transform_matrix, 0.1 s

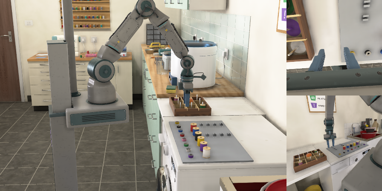R 508 -49 104, 0 0 -100, -24 -97 0, 44. Base. Camera -199 -1643 624, 27 93 -27, 96 -28 0
matrix: 0.971 -0.238 0.003 0.508 -0.238 -0.971 0.003 -0.049 0.002 -0.004 -1.000 0.104; gripper: 0.044
base: 0.000 0.000 0.000

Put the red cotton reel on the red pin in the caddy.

matrix: 0.971 -0.239 0.003 0.498 -0.239 -0.971 0.001 -0.102 0.002 -0.002 -1.000 0.104
